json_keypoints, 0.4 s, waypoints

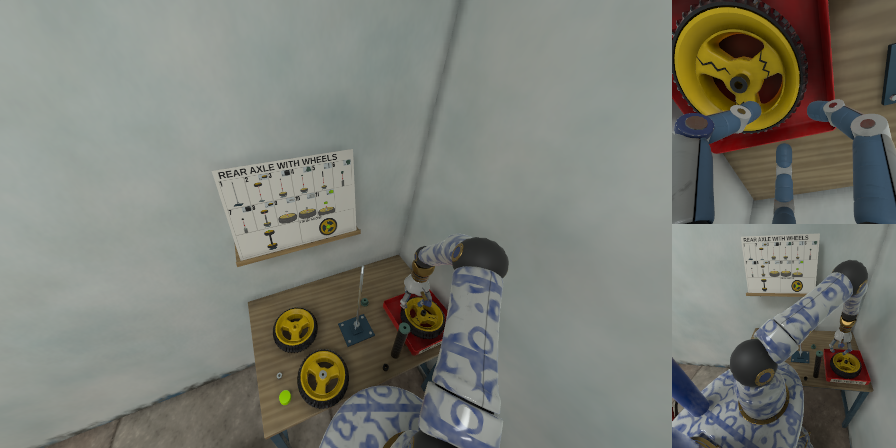R 575 -147 734, -1 1 -100, 38 92 0, 52, tips 0 -34 147, 29 17 147, -29 17 146. Base. Camera 26 151 1572, 78 0 -63, 0 -100 0
{"arm": {"points": [575.9, -147.2, 853.8, 561.5, -179.7, 733.7, 588.8, -113.5, 733.9], "thumb": [0.0, -33.9, 146.8], "index": [29.4, 17.2, 146.8], "middle": [-28.9, 16.9, 146.4]}, "base": [0.0, 0.0, 0.000]}

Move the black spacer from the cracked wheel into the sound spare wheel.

{"arm": {"points": [555.9, -203.5, 835.9, 541.1, -236.4, 716.0, 568.5, -169.8, 715.9], "thumb": [0.0, -34.7, 146.7], "index": [29.7, 17.4, 146.9], "middle": [-28.8, 16.9, 146.4]}, "base": [0.3, -0.2, 0.000]}
